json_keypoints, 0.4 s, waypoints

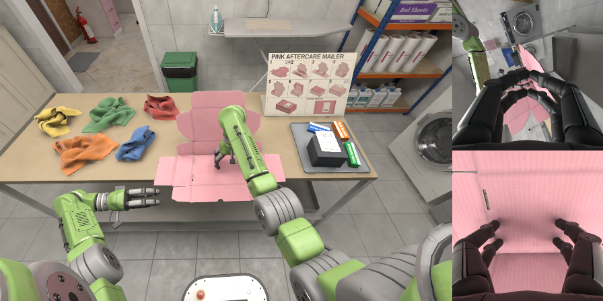R 567 -51 841, 0 0 -100, 2 100 0, 91, tips 19 -54 147, 18 54 147, -18 54 147, -18 -54 147. L 414 225 870, 15 -96 -22, 28 25 -93, 0, tips 18 9 142, 18 -4 144, -18 -6 143, -18 6 143. Base. Head -3 52. Camera 108 -4 1508, 62 -4 -78, -6 -100 0
{"right": {"points": [566.8, -50.7, 961.3, 566.1, -106.2, 841.2, 568.1, 5.2, 841.5], "thumb": [18.6, -53.6, 146.9], "index": [18.4, 53.8, 146.9], "middle": [-18.4, 54.0, 146.7], "ring": [-18.4, -53.9, 146.7]}, "left": {"points": [396.1, 340.5, 896.6, 416.3, 227.3, 860.9, 410.8, 222.2, 879.4], "thumb": [18.4, 9.3, 142.4], "index": [18.4, -3.7, 144.0], "middle": [-18.4, -6.4, 143.1], "ring": [-18.4, 6.3, 143.4]}, "base": [0.0, 0.0, 0.000], "head": [-0.056, 0.900]}

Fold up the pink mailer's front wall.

{"right": {"points": [568.1, -48.3, 951.7, 567.7, -103.9, 831.6, 568.8, 7.6, 831.8], "thumb": [18.6, -53.8, 146.9], "index": [18.4, 53.4, 147.0], "middle": [-18.4, 54.3, 146.7], "ring": [-18.4, -54.3, 146.6]}, "left": {"points": [395.0, 334.7, 793.3, 418.2, 217.3, 779.8, 407.8, 215.0, 796.8], "thumb": [18.4, -11.5, 130.4], "index": [18.4, 24.8, 123.0], "middle": [-18.4, 24.0, 122.2], "ring": [-18.4, -24.0, 122.5]}}
